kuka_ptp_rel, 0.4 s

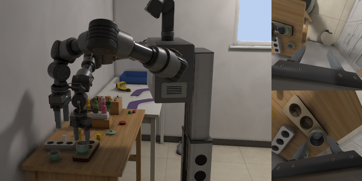R joints 90 -16 -115 72 -66 8 130, 481 81 100, 0 0 -100, -76 65 0, 66. L joints 121 38 -127 103 -69 20 139, 527 325 286, -1 0 -100, 20 98 0, 73. Torso joints 825. Camera 309 1539 733, -6 -96 -26, -100 7 0

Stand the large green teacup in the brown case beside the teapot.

R: PTP_REL {A1 3.49, A2 10.63, A3 2.67, A4 15.14, A5 -1.43, A6 -2.85, A7 3.17}
R: GRIP(66.2)
L: PTP_REL {A1 -9.93, A2 -8.91, A3 2.52, A4 -6.66, A5 3.96, A6 -4.25, A7 -7.39}
SET_torso({t1 0.9})
